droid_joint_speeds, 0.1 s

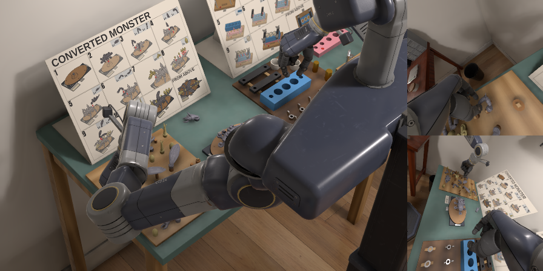R joints 75 44 -62 104 75 -95 -47, 415 -275 175, 1 0 -100, 50 87 0, 8, tips 15 30 125, 15 62 125, 6 44 75, -10 40 66, -22 39 60. L joints 40 60 -94 79 45 -98 136, 490 240 33, 2 -23 -97, 6 -97 23, 4, tips 15 -33 125, 15 -60 126, 7 -44 75, -10 -40 66, -21 -39 59. Torso joints 646. Base. Camera -402 787 1345, 50 -46 -73, -66 -75 1

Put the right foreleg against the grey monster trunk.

[0.00, 0.00, 0.00, 0.00, 0.00, 0.00, 0.00, 0.92, 0.000, 0.000, 0.000, 0.000, 0.000, 0.000, 0.000, 0.000, 0.000, 0.000, 0.000, 0.000, 0.000, 0.000, 0.000, -0.03, -0.05, -0.02, -0.05, -0.03, 0.04, 0.02, 0.96, 0.000, 0.000, 0.000, 0.000, 0.000, 0.000, 0.000, 0.000, 0.000, 0.000, 0.000, 0.000, 0.000, 0.000, 0.000, 0.000, 0.000, 0.000, 0.00]
